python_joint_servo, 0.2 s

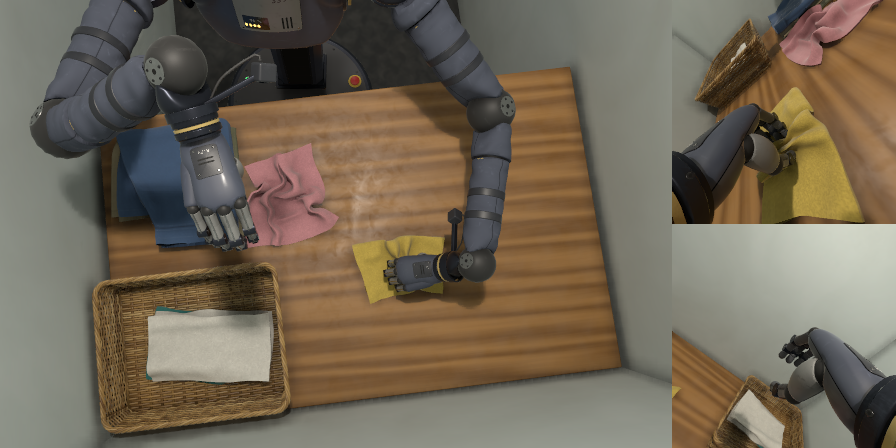R joints 99 16 -50 105 46 -99 53, 536 6 482, 48 14 -87, 83 25 50, 40, tips 15 19 124, 21 74 126, 4 74 126, -12 75 122, -27 76 109. L joints 54 44 -47 64 99 -80 -75, 589 296 20, 1 -6 -100, -16 99 -6, 23, tips 16 -30 124, 21 -68 125, 4 -69 125, -13 -66 122, -28 -67 109. Torso joints 642. Base. Camera 604 134 1169, -10 0 -100, -2 100 0
right.servo_j([1.729, 0.286, -0.874, 1.831, 0.809, -1.720, 0.923])
right.gripper.move(0.040)
right.move_thumb(0.015, 0.019, 0.124)
right.move_index(0.021, 0.074, 0.126)
right.move_middle(0.004, 0.074, 0.126)
right.move_ring(-0.012, 0.075, 0.122)
right.move_little(-0.027, 0.076, 0.109)
left.servo_j([0.941, 0.772, -0.822, 1.110, 1.733, -1.396, -1.301])
left.gripper.move(0.023)
left.move_thumb(0.016, -0.030, 0.124)
left.move_index(0.021, -0.068, 0.125)
left.move_middle(0.004, -0.069, 0.125)
left.move_ring(-0.013, -0.066, 0.122)
left.move_little(-0.028, -0.067, 0.109)
torso.move(0.642)
base.move(0.000, 0.000, 0.000)

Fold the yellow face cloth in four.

right.servo_j([1.729, 0.286, -0.874, 1.830, 0.809, -1.720, 0.923])
right.move_thumb(0.015, 0.019, 0.125)
right.move_middle(0.004, 0.075, 0.126)
left.servo_j([0.936, 0.771, -0.817, 1.102, 1.740, -1.396, -1.311])
left.gripper.move(0.000)
left.move_thumb(0.020, -0.066, 0.107)
left.move_index(0.020, -0.049, 0.119)
left.move_middle(0.004, -0.058, 0.121)
left.move_ring(-0.013, -0.064, 0.122)
left.move_little(-0.028, -0.066, 0.109)
base.move(0.000, 0.000, 0.001)
